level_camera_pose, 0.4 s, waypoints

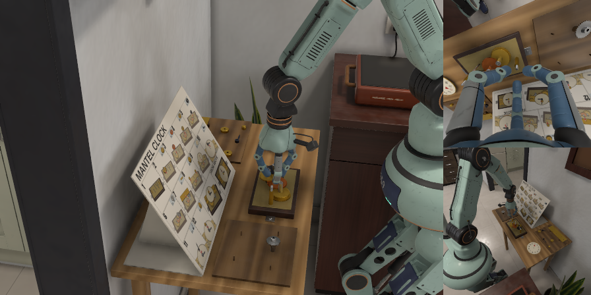R 137 895 1234, -1 100 0, -86 -1 -51, 24, tips 0 -20 147, 17 10 146, -17 10 147. Base. Camera 1816, 0 55 83, 100 0 0
R534724559499600500414499449024t500500500i500500500m500500500 B500500500

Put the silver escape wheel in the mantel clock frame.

R531732520499600500433499426024
